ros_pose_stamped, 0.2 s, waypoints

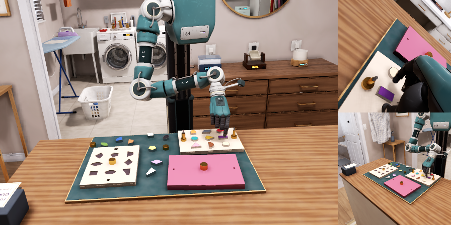R 412 24 945, 0 0 -100, 97 -25 0, 26, tips 15 18 124, 15 76 125, 7 43 74, -10 40 66, -21 39 60. Base. Camera 1405 -462 1495, -89 24 -39, 27 96 -4
pose: {position: {x: 0.4116, y: 0.0242, z: 0.9447}, orientation: {x: -0.790, y: -0.613, z: 0.002, w: 0.000}}
gripper: {position: 0.0265}
thumb: {thumb_x: 0.0149, thumb_y: 0.0180, thumb_z: 0.1245}
index: {index_x: 0.0153, index_y: 0.0755, index_z: 0.1252}
middle: {middle_x: 0.0066, middle_y: 0.0434, middle_z: 0.0743}
ring: {ring_x: -0.0098, ring_y: 0.0403, ring_z: 0.0661}
little: {little_x: -0.0213, little_y: 0.0389, little_z: 0.0598}
base: {forward: 0.0000, left: 0.0000, turn_left: 0.000}

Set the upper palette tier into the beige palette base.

pose: {position: {x: 0.4125, y: 0.0096, z: 0.9646}, orientation: {x: -0.795, y: -0.606, z: 0.002, w: 0.001}}
gripper: {position: 0.0294}
thumb: {thumb_x: 0.0149, thumb_y: 0.0159, thumb_z: 0.1244}
index: {index_x: 0.0153, index_y: 0.0775, index_z: 0.1252}
middle: {middle_x: 0.0066, middle_y: 0.0431, middle_z: 0.0736}
ring: {ring_x: -0.0099, ring_y: 0.0402, ring_z: 0.0662}
little: {little_x: -0.0211, little_y: 0.0390, little_z: 0.0599}
base: {forward: -0.0001, left: -0.0001, turn_left: 0.000}
